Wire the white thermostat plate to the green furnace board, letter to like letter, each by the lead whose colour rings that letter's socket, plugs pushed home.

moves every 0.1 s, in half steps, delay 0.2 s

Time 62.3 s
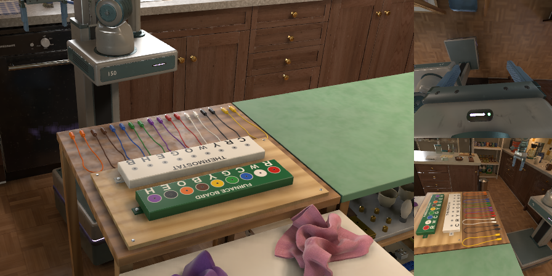C529 R381630650500600500417500445110e382548735

hold
B505500497
B516500491
B531499481
B545499472
B554498468
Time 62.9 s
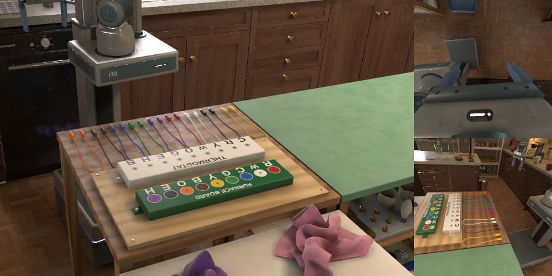C529 R382630646500600500415500447110e386548730

B557498468
B554498469
B547499474
B535499481
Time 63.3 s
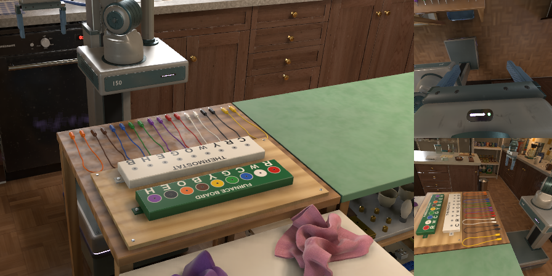C529 R384630629500600500410500456110e396548713

B520500489
hold
hold
hold
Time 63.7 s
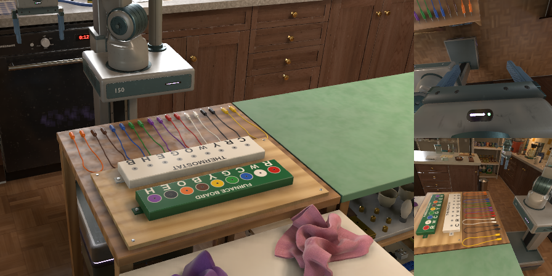C529 R385631621500600500409500459110e400548705

hold
hold
hold
hold
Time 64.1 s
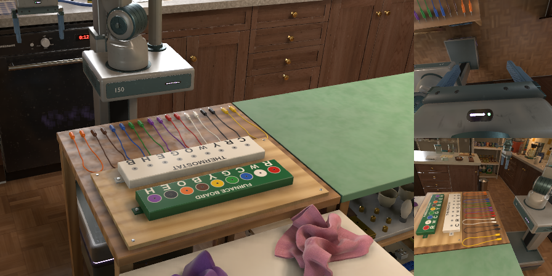C529 R385630622500600500409500459110e400548705

R500508500e500508500
R500520500e500520500
R500536500e500534500
R500548500e498542499
R500552500e499544497
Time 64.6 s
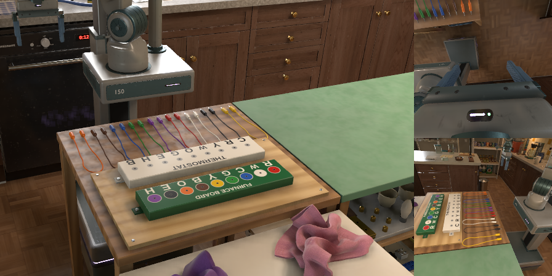C529 R385634622500600500409500459110e400550705

R500546500e500542500
R500542500e500542500
R500542500e500542500
R500540500e500542500
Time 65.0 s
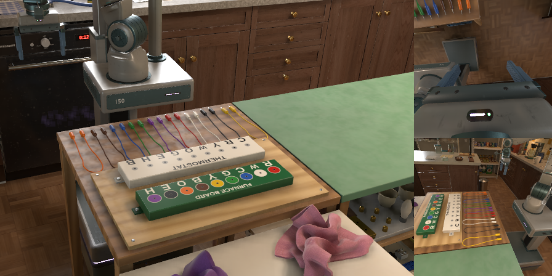C529 R385644622500600500409500459110e400560705

R500540500e500542500
R500538500e500542500
R500530500e503540503
R500514500e503526503
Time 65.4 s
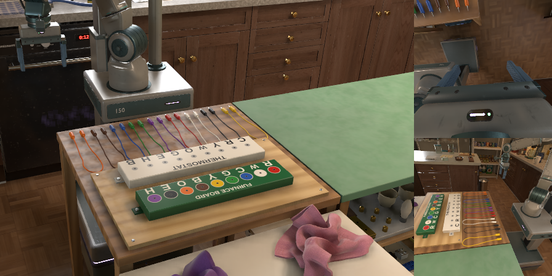C529 R385653622500600500409500459110e399569705

hold
hold
hold
hold
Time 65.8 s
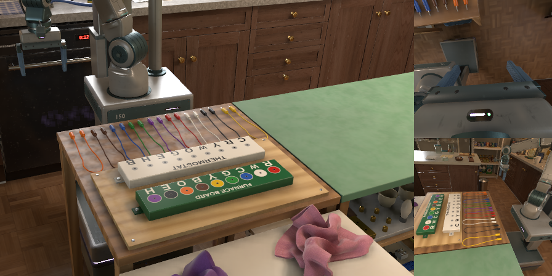C529 R385656622500600500409500459110e400574705

R523502493500500500460
R549502486502500501460
R576502480504498501460
R592504475
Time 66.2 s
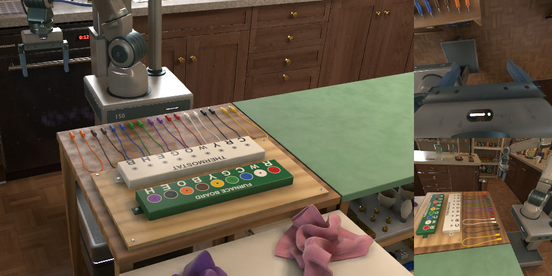C529 R388656621500600500409500459110e401574705

R609506468502498501460
R620506465504498501460
R617504468504498501465
R610504470504498501500e546492456
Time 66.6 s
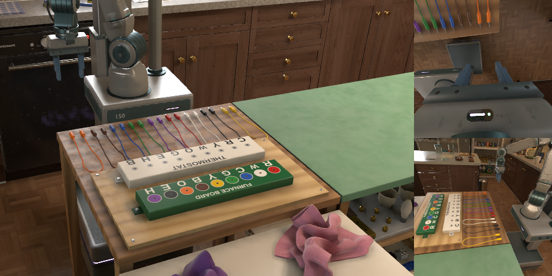C529 R409657615499600503409500458042e409571698

R606504471e508502450
R606504469504498501500e465516438
R600506471e465520432
R590506474503498499500
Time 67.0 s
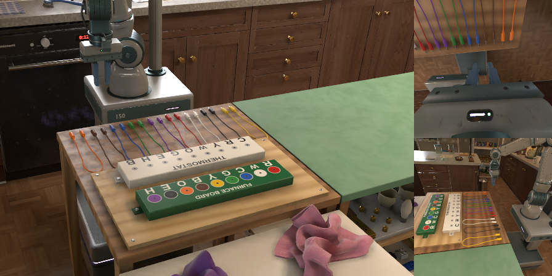C529 R433658608497600505410499457022e418569687

R578504481502498501500
R560504483502498501500
R540502487
hold
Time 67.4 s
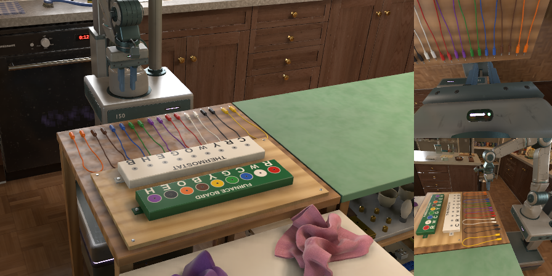C529 R451659603496600507410500456022e414573674

R504500501
hold
hold
hold
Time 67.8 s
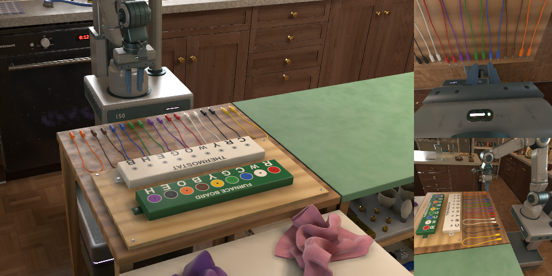C529 R455659602496600508410500456022e414574670

R511514504510500503500
R525530506520500509500
R538546506529500514500
R543554511534500517500
R544556514534500519500
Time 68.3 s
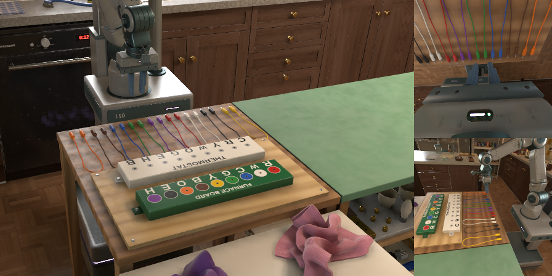C529 R457662603493599515410501456022e414576663

R542550513531500516500
R534540511524500512500
R525532508517500507500
R515518505
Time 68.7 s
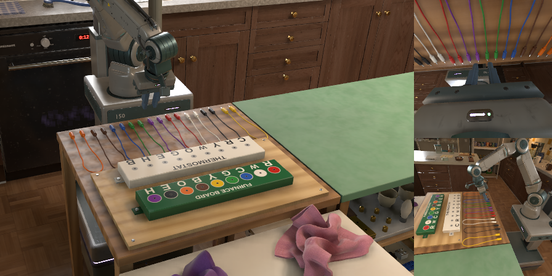C529 R466673606481590538410500456022e419589640

R506506502502500501500
hold
hold
hold
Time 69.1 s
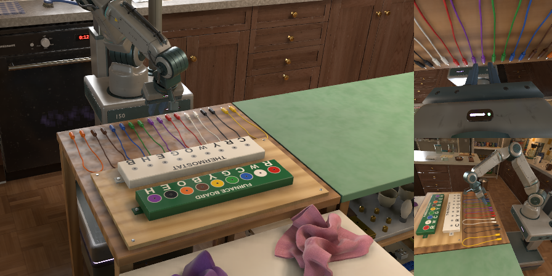C529 R470678607478587545410500456022e422594634

hold
R494506511513500506500
R490512520525500512500
R488518524531500516500e517534466
R488516525531500516500
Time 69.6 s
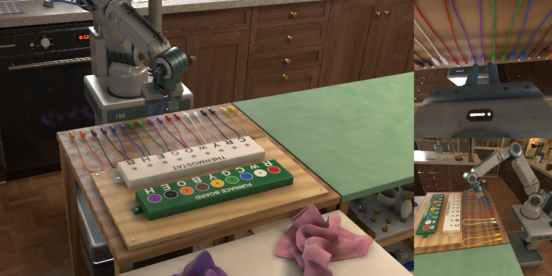C529 R469678608477585548410500456022e422595632

R488518524531500514500
R487522521529500514500
R490528520524498512500
R493530517516498509500
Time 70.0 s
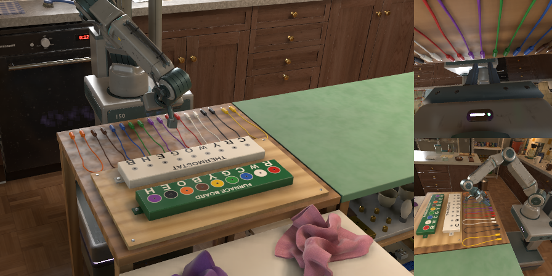C529 R466683613467566568410500456022e426605623

R494528511507500504500
R496522505e491518489
R497512501
R500506500
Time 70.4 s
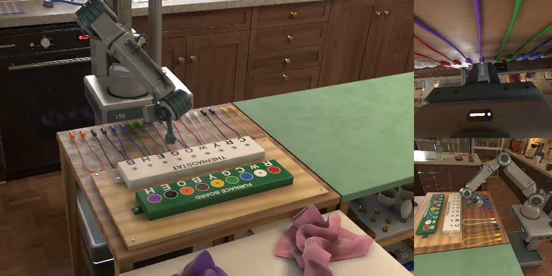C529 R465689617463557573410500456022e426611619

hold
hold
hold
R500502500
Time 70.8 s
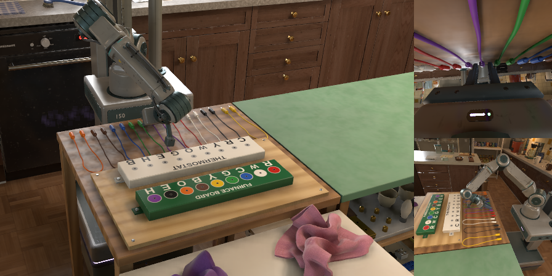C529 R465690617464557573410500456022e425612618

R500504500
R500508500
R500510500
R500500500
hold
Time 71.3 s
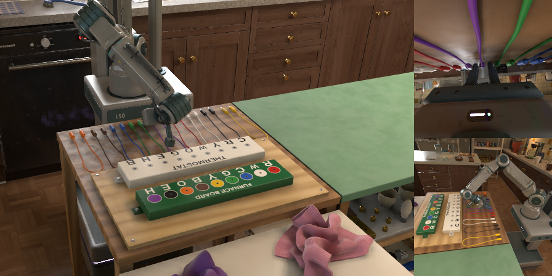C529 R465690617464557573410500456021e425612618

hold
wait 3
R500500500500500500478
hold
hold
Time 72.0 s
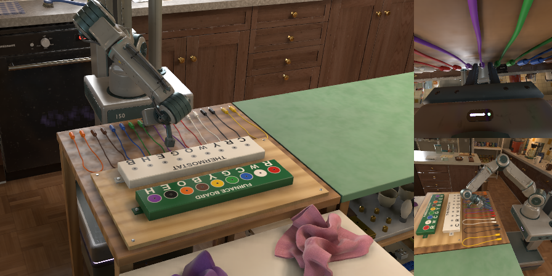C529 R465690617464557573410500456022e425612618

hold
R500498500
R500480500
R500458500498500499500
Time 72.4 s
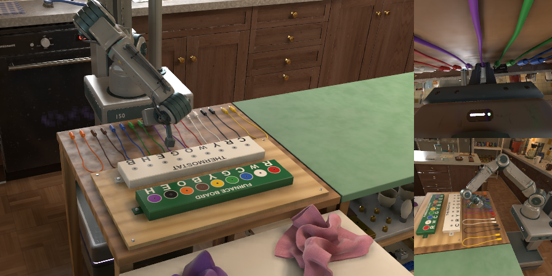C529 R465690617464557573410500456011e425612618

R501442492488498492500
R500436481474496483500
R500444466467496479500
R503458453465496478500
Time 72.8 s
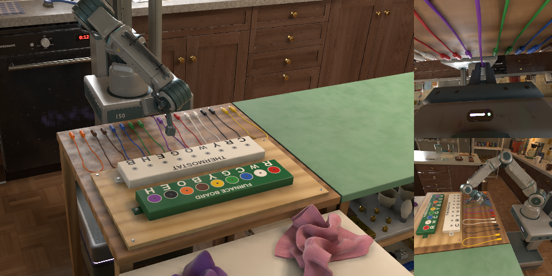C529 R465679614467566567411501454011e423603625

R505474439463496478500e483462539
R504484434462496475500e483470534
R505488432464496476500e480478529
R504492430463496478500
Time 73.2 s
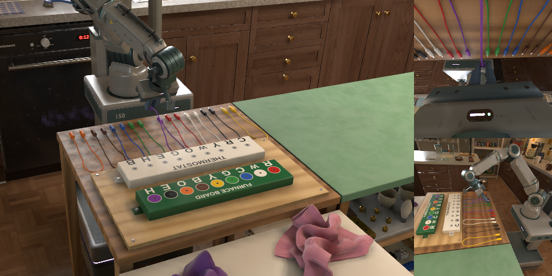C529 R466673604476584548413503451011e419596632

R504494430461496477500
R505492432461496477500
R505492432464496476500
R505492432464496476500
